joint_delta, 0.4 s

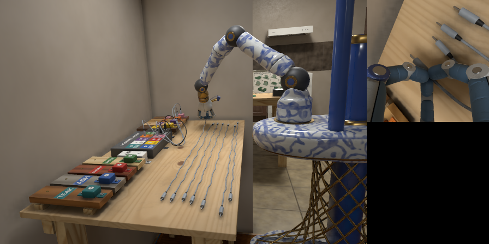R joints 25 46 -4 96 -53 34 -75, 493 -368 49, -2 -54 -84, -3 84 -54, 2, tips 0 -7 130, 9 4 132, -9 4 133. Torso joints 579. Base. Camera 244 1155 395, 25 -94 -23, -97 -24 -6

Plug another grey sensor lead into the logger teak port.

R488495550403557608434498t500501500i493497495m507497495 B500500500
